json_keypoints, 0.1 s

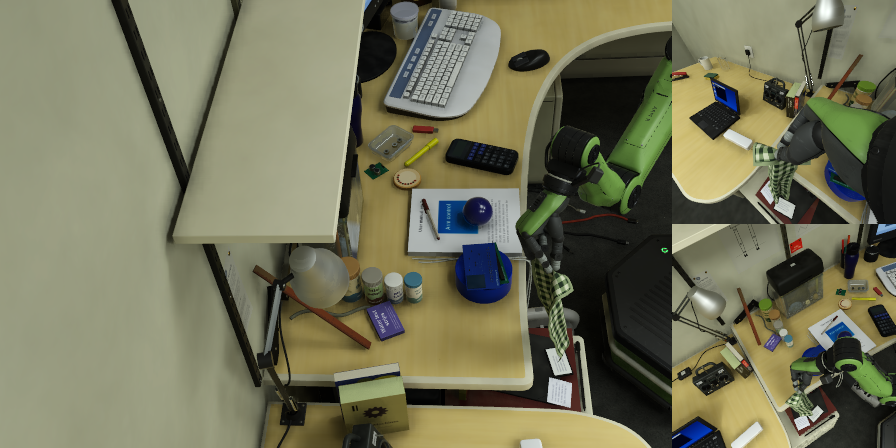R 669 -39 234, 15 53 -84, 90 -43 -11, 0, tips 15 38 125, 17 52 126, 6 44 67, -10 41 60. Camera 1475 540 1452, -36 -57 -74, -77 63 -12
{"arm": {"points": [650.5, -102.5, 334.2, 659.9, -35.0, 234.9, 677.8, -43.6, 232.7], "thumb": [14.7, 38.0, 125.3], "index": [16.5, 51.7, 125.7], "middle": [6.3, 44.2, 67.5], "ring": [-9.8, 41.3, 59.9]}}

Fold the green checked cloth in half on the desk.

{"arm": {"points": [650.8, -102.1, 306.4, 659.6, -34.5, 207.1, 677.9, -43.2, 204.9], "thumb": [15.4, 46.9, 122.2], "index": [17.6, 45.0, 123.4], "middle": [6.3, 44.3, 67.5], "ring": [-9.9, 41.3, 60.0]}}
